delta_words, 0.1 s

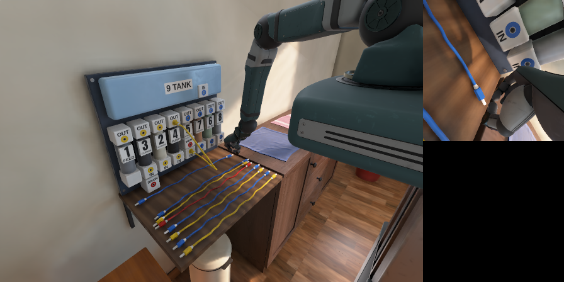R 104 520 896, 22 95 22, -69 0 72, 0, tips 18 36 103, 19 56 103, 6 44 73. Camera 550, -1 45 89, 100 2 0

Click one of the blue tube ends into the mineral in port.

R left 3 down 2 near 1 tipnear 1 cw 2 tipleft 1 open 10t499493503i498509504m500500501
